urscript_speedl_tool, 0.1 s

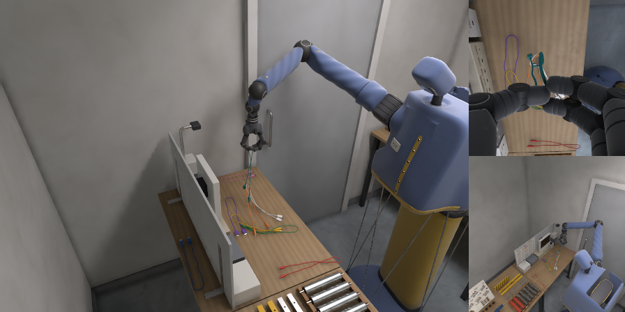R 75 1029 1581, 2 100 -2, 95 -1 30, 0, tips 0 -7 158, 15 9 158, -15 5 160. Base. Camera 1389, -2 56 83, 100 3 0

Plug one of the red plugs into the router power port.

speedl(in_tool([0.025, -0.087, 0.127, 0.00, 0.00, 0.00]), a=5)
rq_move(255)
set_thumb([0.000, 0.000, 0.000])
set_index([0.000, 0.000, 0.000])
set_middle([0.000, 0.000, 0.000])
set_base([0.000, 0.000, 0.00])
